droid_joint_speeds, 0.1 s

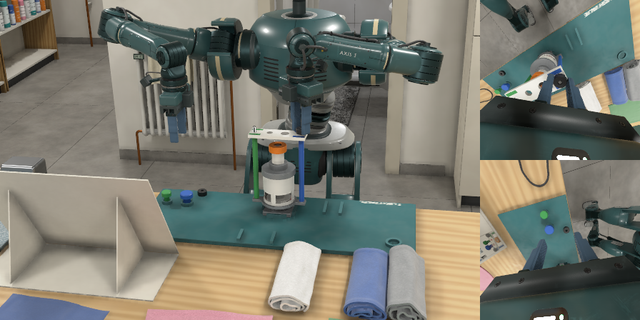R joints 130 61 -122 120 -72 84 -36, 381 -266 195, 0 0 -100, -100 2 0, 54. L joints 99 24 -79 98 101 -103 -147, 428 62 245, 0 0 -100, 67 74 0, 25. Torso joints 415. Base. Camera 2061 303 886, -89 -22 -40, -22 98 -4

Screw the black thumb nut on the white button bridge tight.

[0.00, 0.00, 0.00, 0.00, 0.00, 0.00, -0.01, 0.51, 0.00, -0.01, 0.00, -0.01, 0.00, 0.00, -0.45, 0.64, 0.001, 0.000, 0.000, 0.00]
